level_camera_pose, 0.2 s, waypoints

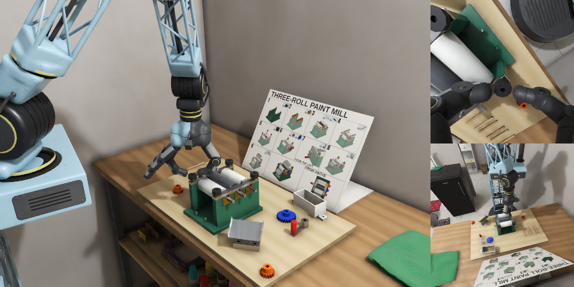R -99 579 1090, -5 100 1, -100 -5 8, 27, tips 0 -26 158, 30 124 157, 0 24 160, -30 125 157. Base. Camera 720, -2 41 91, 100 6 0
R475645522495600501400495508027t500500500i500500500m500500500r500500500 B500500500

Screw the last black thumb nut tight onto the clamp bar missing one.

R475645523495600500400495504027i500500501
